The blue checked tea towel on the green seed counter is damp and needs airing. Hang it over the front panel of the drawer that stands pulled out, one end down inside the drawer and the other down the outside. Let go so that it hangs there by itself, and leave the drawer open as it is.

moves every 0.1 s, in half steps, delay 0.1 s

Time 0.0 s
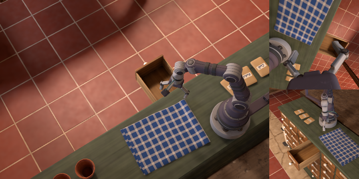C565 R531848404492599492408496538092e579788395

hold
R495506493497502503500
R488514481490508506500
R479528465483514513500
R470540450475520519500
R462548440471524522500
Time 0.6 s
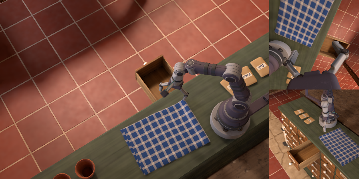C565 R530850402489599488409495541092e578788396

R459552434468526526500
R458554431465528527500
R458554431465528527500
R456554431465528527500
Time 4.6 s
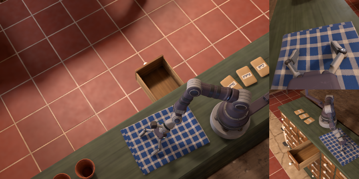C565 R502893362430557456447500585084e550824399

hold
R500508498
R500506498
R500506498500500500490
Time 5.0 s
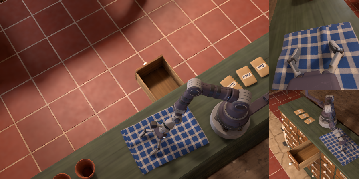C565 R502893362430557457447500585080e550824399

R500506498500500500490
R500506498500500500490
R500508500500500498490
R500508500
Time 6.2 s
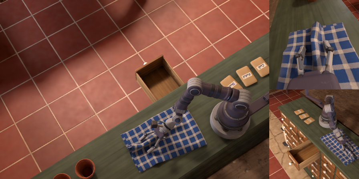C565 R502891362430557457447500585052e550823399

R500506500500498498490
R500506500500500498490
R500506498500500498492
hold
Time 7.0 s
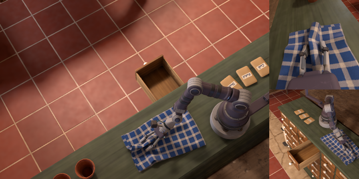C565 R502891362430556457447500585030e550823399

R502506498500500498490
hold
hold
R500506500500498498490
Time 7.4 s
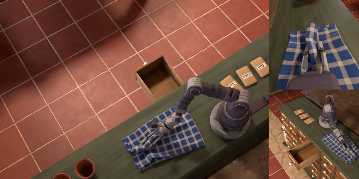C565 R502891362430556457447500585020e550822399

R500506500500498498490
R500504500502500498491
R502506500502500498494
R502506500502500498495
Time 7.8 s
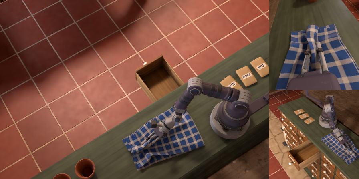C565 R502891362430556456447500585008e550822399

hold
R502504500
R502506500500500498500
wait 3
R505484505500504498500
R510458512501506496500
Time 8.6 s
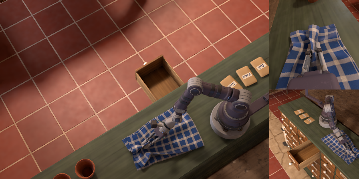C565 R502891362430556456447500585006e550822399

R514422519500512498500
R518394529500516498500
R517380536502520498500
R513378544502522500500
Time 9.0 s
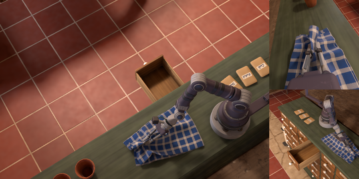C565 R504879366428558461452501588006e556808400

R502384558502528500500
R490390572500532502500
R477398585500536502500
R469402594499538504500
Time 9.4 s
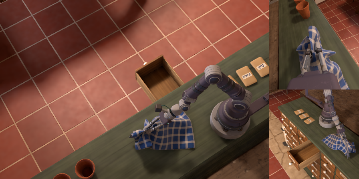C565 R505862374424558472465500594006e568795399

R464406599499540504500
R462410600499542504500
R463416604499544504500
R466422609499544504500
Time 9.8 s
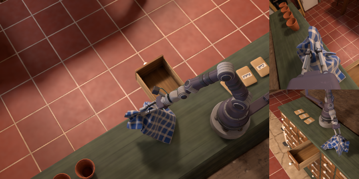C565 R500849387419557486483500598006e574791398

R470438616501544504500
R474454625501546504500
R478470630501546504500
R480480637501548504500
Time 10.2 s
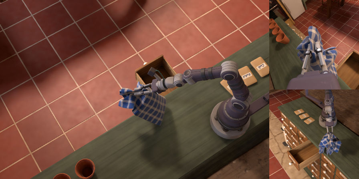C565 R495838405417555505506500600006e576790399

R484486638502548502500
R488492641502548502500
R498502639502548502500
R507514637502546502500
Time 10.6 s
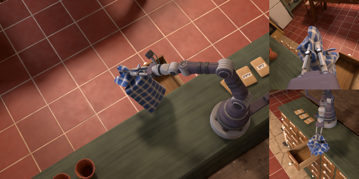C565 R492836426420554525530500595006e573793402

R518526633503544503500
R524536632503544503500
R530542632503544503500e483546550
R531544628503542503500e486552554
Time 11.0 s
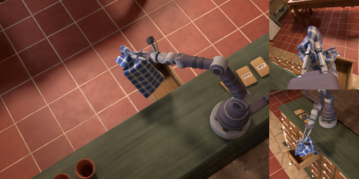C565 R494838447427553544552500585006e569798408

R529540611502536502500e489552551
R525532590502530502500e491546541
R516522557
hold
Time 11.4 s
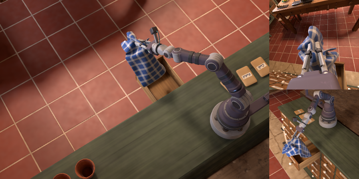C565 R498844465437551558568500573006e567805416

hold
hold
hold
hold
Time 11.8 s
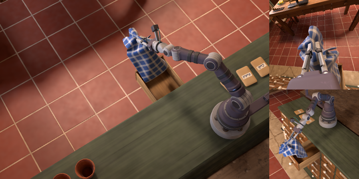C565 R499846468439551561571500570006e567808418

hold
hold
hold
hold
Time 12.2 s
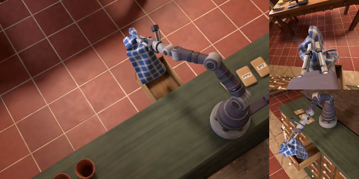C565 R499846468439551561571500570006e567808418

hold
hold
hold
hold
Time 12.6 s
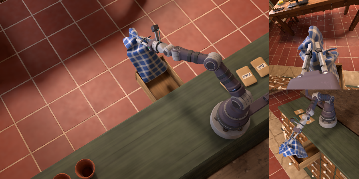C565 R499846468439551561571500570006e567808418

hold
hold
hold
hold
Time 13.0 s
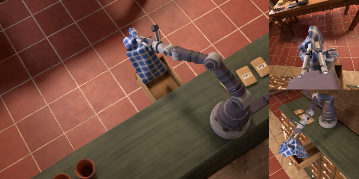C565 R499846468439551561571500570006e567808418

hold
hold
hold
hold
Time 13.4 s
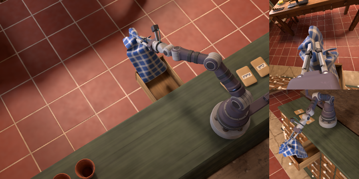C565 R499846468439551561571500570006e567808418

hold
hold
hold
hold
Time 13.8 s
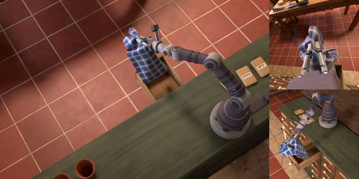C565 R499846468439551561571500570006e567808418

hold
hold
hold
hold
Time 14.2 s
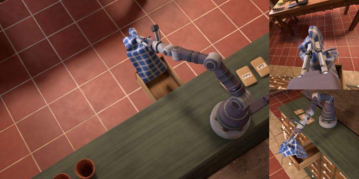C565 R499846468439551561571500570006e567808418

hold
hold
hold
hold
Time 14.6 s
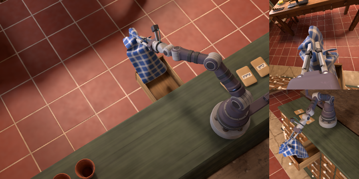C565 R499846468439551561571500570006e567808418

hold
R502520498
R505542497e501516515
R506574493e501532525
